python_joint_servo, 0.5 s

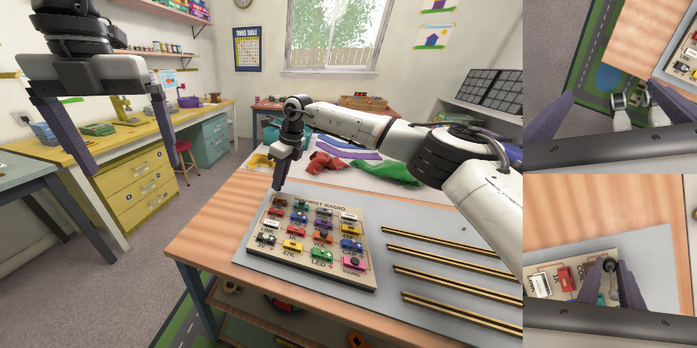R joints 98 27 -91 61 -84 86 -4, 624 -187 84, 13 10 -99, 62 -79 0, 24. L joints 139 19 -121 70 -44 97 -139, 487 147 277, 0 0 -100, 0 -100 0, 128. Torso joints 200. Base. Camera 157 -20 431, 83 -19 -53, -22 -97 0
right.servo_j([1.716, 0.474, -1.586, 1.067, -1.470, 1.509, -0.071])
right.gripper.move(0.024)
left.servo_j([2.431, 0.339, -2.118, 1.223, -0.767, 1.697, -2.435])
left.gripper.move(0.128)
torso.move(0.200)
base.move(0.000, 0.000, 0.000)

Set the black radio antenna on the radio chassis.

right.servo_j([1.699, 0.483, -1.591, 1.087, -1.478, 1.489, -0.062])
right.gripper.move(0.000)
